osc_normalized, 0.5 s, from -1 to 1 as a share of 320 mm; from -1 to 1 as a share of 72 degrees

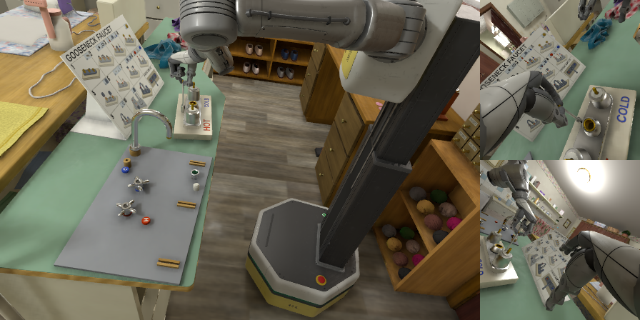R 698 -210 1031, 27 55 -79, 35 70 62, 104, tips 9 -10 133, 25 112 135, 6 113 135, -11 113 131. L 638 56 984, 8 -2 -100, -94 32 -8, 0, tips 18 -43 122, 20 -60 124, 7 -48 68, -11 -46 60. Base. Camera 266 935 1479, 11 -75 -66, -96 -25 12

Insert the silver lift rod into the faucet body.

[0.000, 0.000, 0.000, 0.000, 0.000, 0.000, -1.00, 0.000, 0.000, 0.000, 0.000, 0.000, 0.000, 0.000, 0.000, 0.000, 0.000, 0.000, 0.000, 0.000, 0.000, -0.037, 0.000, 0.000, 0.000, 1.00, 0.000, 0.000, 0.000, 0.000, 0.000, 0.000, 0.000, 0.000, 0.000, 0.000, 0.000, 0.000, 0.000, 0.000, 0.000]
